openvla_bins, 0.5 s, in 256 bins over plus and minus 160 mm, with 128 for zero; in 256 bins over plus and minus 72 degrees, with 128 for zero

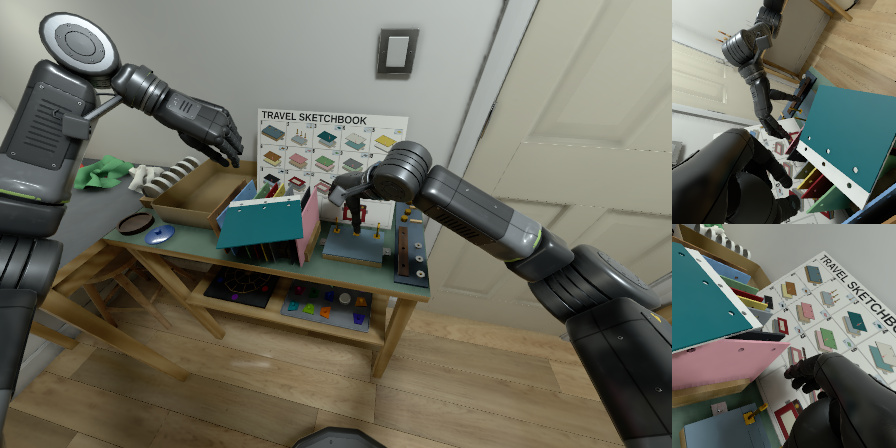R 20 -30 543, -8 60 79, -50 -71 49, 96, tips 15 -11 123, 20 104 125, 4 99 126, -12 100 123, -29 93 108. L -220 -128 461, 10 38 92, -98 -13 16, 1, tips 15 -35 125, 16 -58 126, 7 -44 74, -10 -41 66, -22 -39 60. Base. Head 4 33. Camera 1259, -1 -73 -68

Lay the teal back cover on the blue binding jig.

129 133 117 130 128 113 201 128 139 129 128 114 129 128 117 128 128 117 128 129 121 131 128 128 128 128 128 128 3 128 128 128 128 128 128 128 128 128 128 128 128 128 128 128 128 128 128 128 128
